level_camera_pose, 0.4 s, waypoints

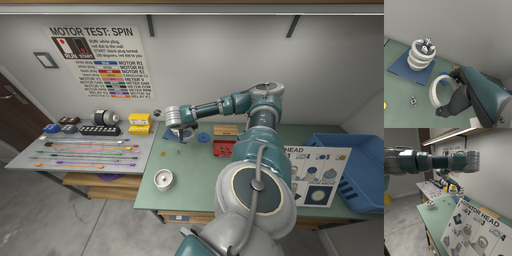R -34 513 472, 1 100 1, 45 -1 89, 86, tips 15 -1 125, 21 99 125, 4 99 125, -13 95 122, -28 95 107. Base. Head -55 45. Camera 692, 0 71 70, 100 0 0
R492628368501600501545499589086t500500500i500500500m500500500r500500500l500500500 B500500500 E500500

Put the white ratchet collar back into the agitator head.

R484612386501600501527499596071t501522501i499485502m500494500 E502499
